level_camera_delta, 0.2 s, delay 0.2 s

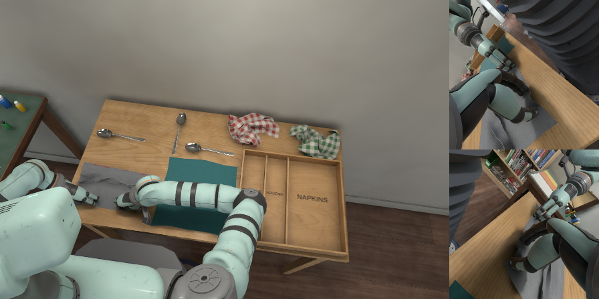R -285 973 283, -1 100 0, -99 -1 13, 37, tips 13 17 104, 17 65 105, 3 67 105. L -441 973 304, 1 100 0, -99 1 13, 35, tips 13 -19 103, 18 -66 105, 3 -66 105. Base. Camera 985, 3 88 47, 100 -3 0

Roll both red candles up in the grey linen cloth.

R498503501500500499511t500491501i501503500m500500501 L501503501500500500514t500512502i500498501m500499501
